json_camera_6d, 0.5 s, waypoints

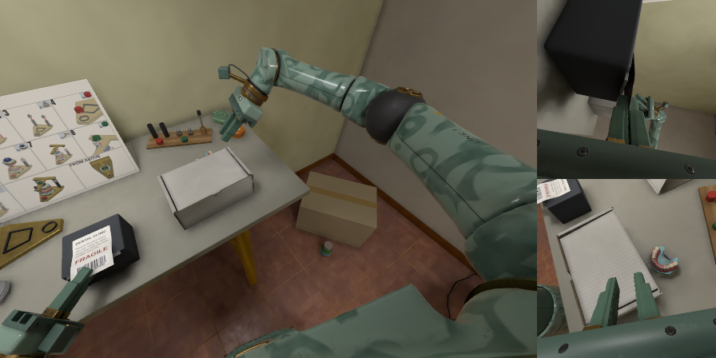R -121 -126 561, -63 66 42, -33 -71 62, 20. L -371 195 408, 21 -74 64, 0 -65 -76, 0. Base. Camera 519, 0 -65 -76
{"right": {"position": [-0.121, -0.126, 0.561], "rotation": [-0.702, -0.249, -0.667, -0.335, -0.711, 0.618], "gripper": 0.020}, "left": {"position": [-0.371, 0.195, 0.408], "rotation": [-0.978, -0.158, 0.137, 0.000, -0.655, -0.756], "gripper": 0.000}, "base": [0.000, 0.000, 0.000]}

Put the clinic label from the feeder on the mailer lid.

{"right": {"position": [-0.121, -0.126, 0.560], "rotation": [-0.703, -0.248, -0.667, -0.333, -0.714, 0.616], "gripper": 0.020}, "left": {"position": [-0.321, 0.125, 0.402], "rotation": [-0.977, -0.164, 0.132, 0.008, -0.656, -0.755], "gripper": 0.000}, "base": [0.000, 0.000, 0.000]}
